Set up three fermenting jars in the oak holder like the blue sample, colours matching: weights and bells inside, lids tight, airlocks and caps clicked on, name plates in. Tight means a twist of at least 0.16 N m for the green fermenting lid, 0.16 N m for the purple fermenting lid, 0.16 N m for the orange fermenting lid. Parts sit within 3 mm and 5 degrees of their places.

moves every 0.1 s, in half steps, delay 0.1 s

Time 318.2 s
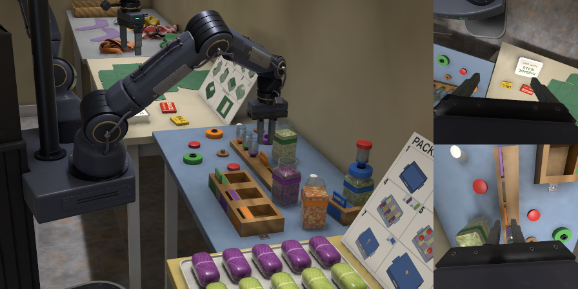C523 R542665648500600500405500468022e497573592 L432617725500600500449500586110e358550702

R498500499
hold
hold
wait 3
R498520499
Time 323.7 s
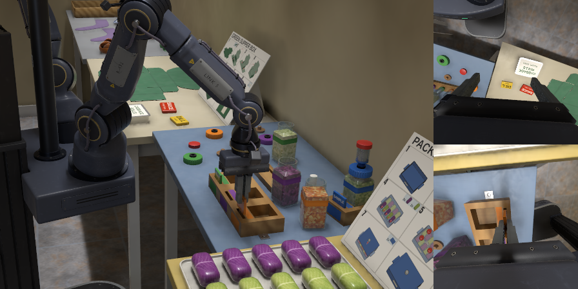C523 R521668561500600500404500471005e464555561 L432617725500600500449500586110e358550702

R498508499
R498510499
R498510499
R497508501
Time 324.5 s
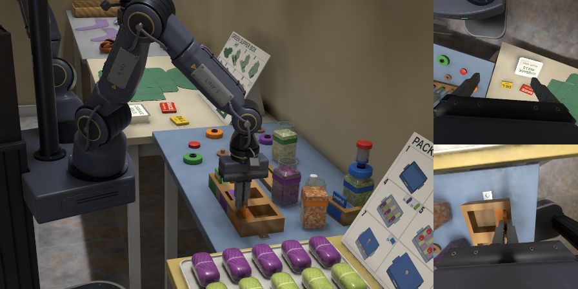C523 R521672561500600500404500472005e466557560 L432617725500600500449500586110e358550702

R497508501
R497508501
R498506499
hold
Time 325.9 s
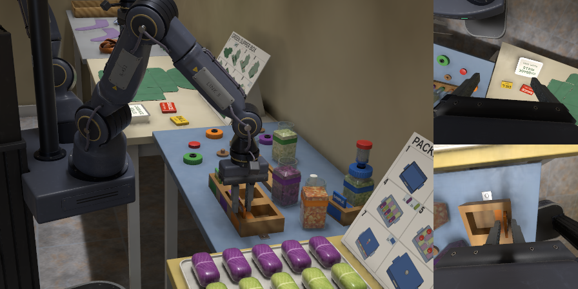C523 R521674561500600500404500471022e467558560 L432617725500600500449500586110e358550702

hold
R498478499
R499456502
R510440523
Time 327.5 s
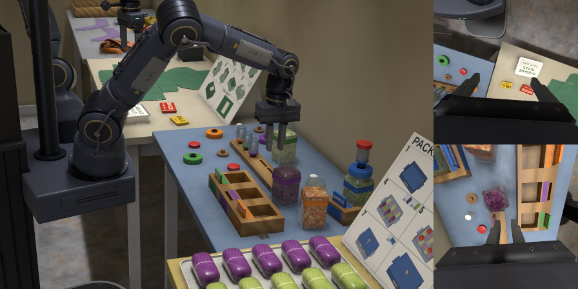C523 R545652608500600500405500469022e483563571 L432617725500600500449500586110e358550702

R525552551501498498500
R514550530
R505536512
R499518502
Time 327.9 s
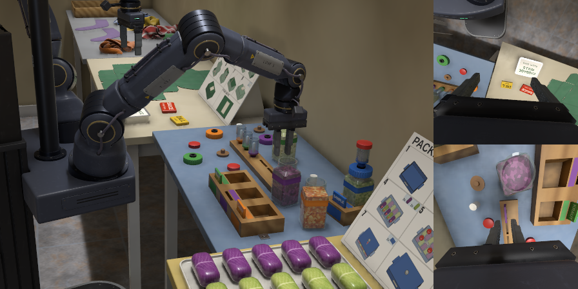C523 R551662620500600500405500469022e494571577 L432617725500600500449500586110e358550702

hold
hold
hold
R496518498
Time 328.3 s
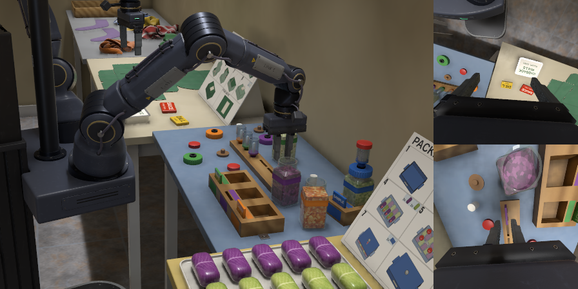C523 R551665620500600500405500469022e494572578 L432617725500600500449500586110e358550702

R496540498
R496550498
R498548499500500500500
R498538499
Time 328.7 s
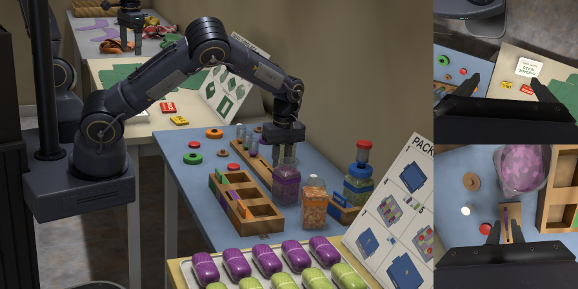C523 R551673620500600500405500468022e497574578 L432617725500600500449500586110e358550702

R498528499
R498512499
hold
hold
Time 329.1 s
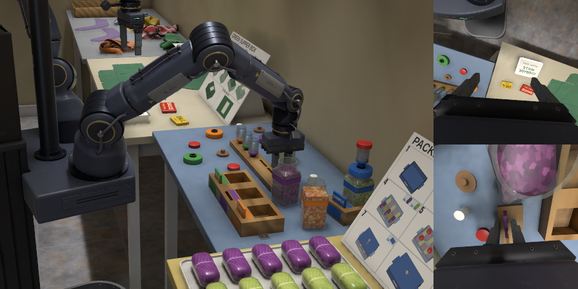C523 R551678620500600500405500468022e499577579 L432617725500600500449500586110e358550702

R497498501500500500478
hold
hold
hold
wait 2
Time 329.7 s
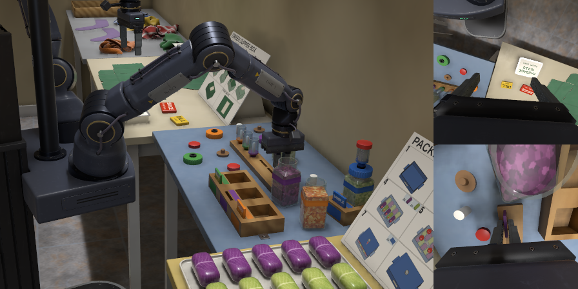C523 R551678620500600500405500468006e499577579 L432617725500600500449500586110e358550702

hold
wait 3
R498476499
R496448498
R492422494
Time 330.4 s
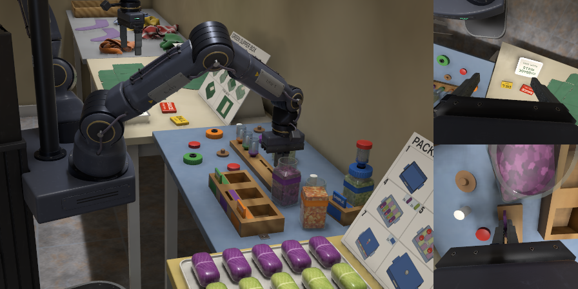C523 R551677620500600500405500468005e499576579 L432617725500600500449500586110e358550702

R483410485
R466410466500502500500
R451422452
R438444441
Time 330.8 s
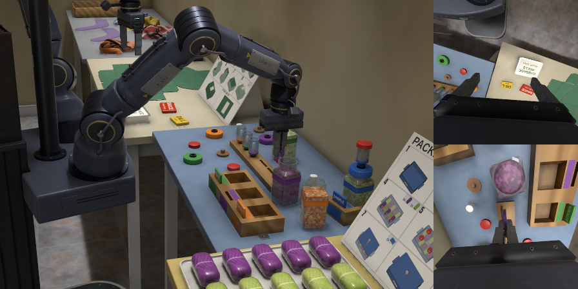C523 R547659616501600500405501469005e489567575 L432617725500600500449500586110e358550702

R429466432
R425488427499502502500
R423504427
R425522427
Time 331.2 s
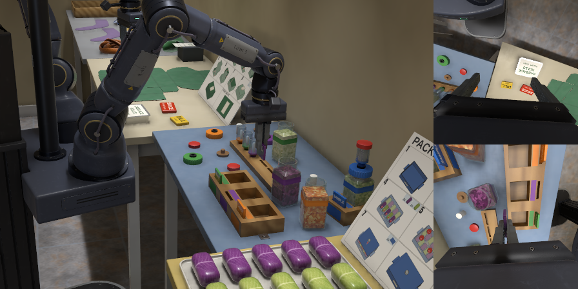C523 R533651602500600500405500470005e471556568 L432617725500600500449500586110e358550702

R429536432500502500500
R438552441
R451560455
R470554471
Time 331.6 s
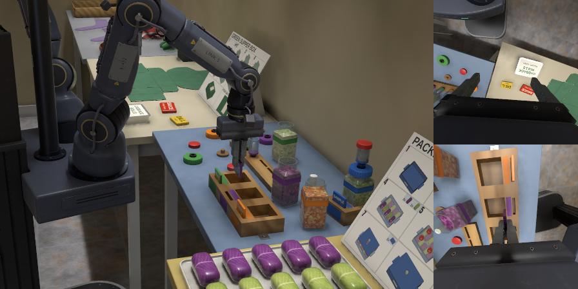C523 R518658588500600500404500471005e460552566 L432617725500600500449500586110e358550702

R486540488
R496520495
hold
hold
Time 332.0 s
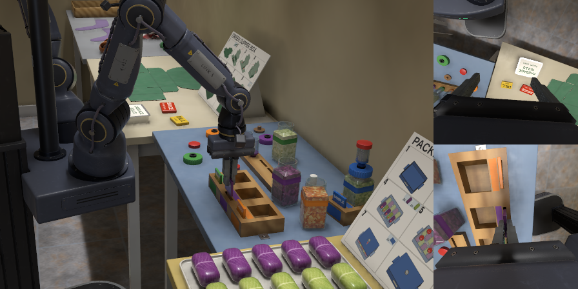C523 R514668584500600500404500471005e462553565 L432617725500600500449500586110e358550702

hold
R499502502
R500506500500502500500
R498508499
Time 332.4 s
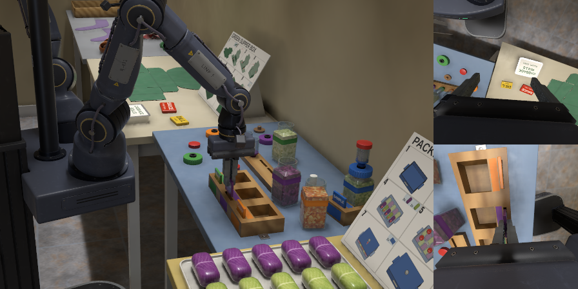C523 R514668584500600500404500471005e462553565 L432617725500600500449500586110e358550702

R498508499
R498508499
R498508499
R498508499
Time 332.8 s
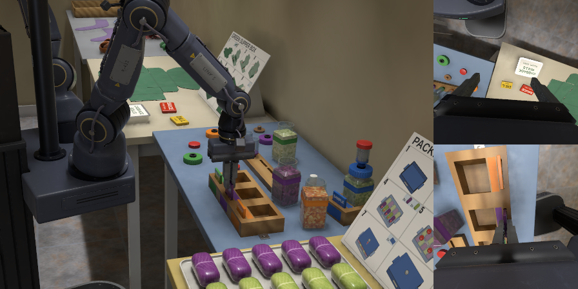C523 R514670584500600500404500472005e464554565 L432617725500600500449500586110e358550702

R498508499
R497508501
R497508501
R498508499
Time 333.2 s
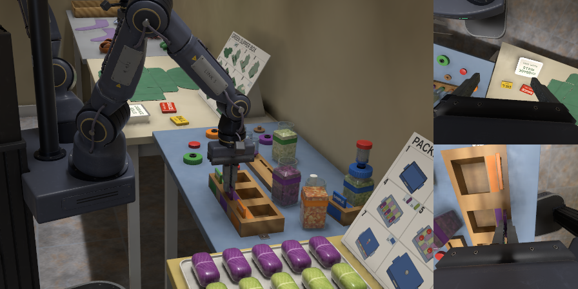C523 R514672584500600500404500472005e465555564 L432617725500600500449500586110e358550702

R498508499
R498506499
hold
hold
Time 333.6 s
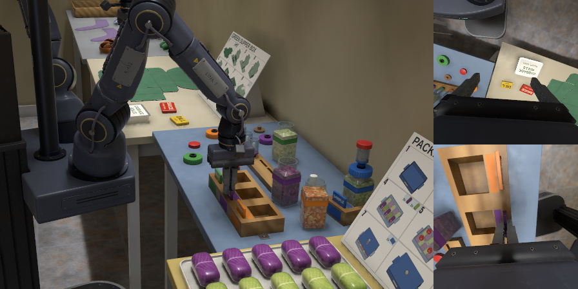C523 R514674584500600500404500472005e467555564 L432617725500600500449500586110e358550702

R498500499500500500517
hold
hold
hold
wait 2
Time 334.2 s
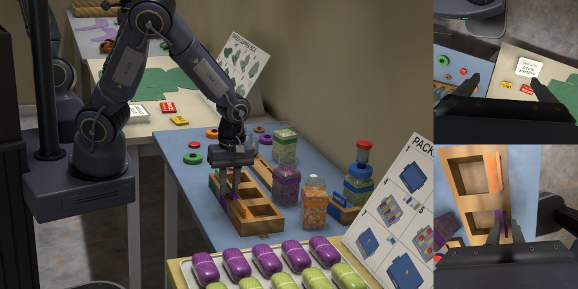C523 R514674584500600500404500472022e467556564 L432617725500600500449500586110e358550702

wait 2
R499474502
R501450507500498500540
R516438531500496500540
R532440559500494500540
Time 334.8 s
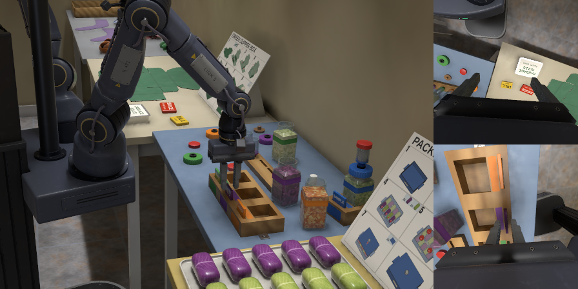C523 R514669585500600500404500471022e463554565 L432617725500600500449500586110e358550702

R541450577500494500540
R545458586500494500540e541516508
R546466589500494500540e553522511
R549470593501494498540
